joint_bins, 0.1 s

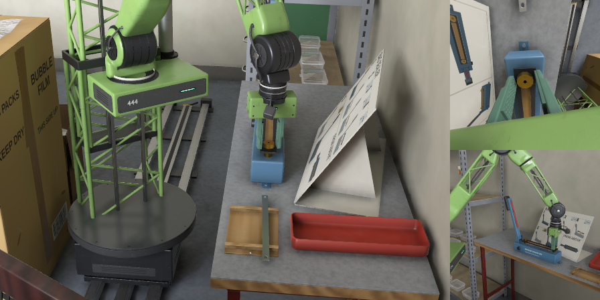R joints 0 35 110 0 35 -152, 793 0 85, -1 0 -100, -46 -89 0, 36. Torso joints 560. Base. Camera 1802 -841 757, -72 51 -46, 57 82 2

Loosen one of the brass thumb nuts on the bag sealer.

128 128 128 128 128 159 88 128 128 128 128
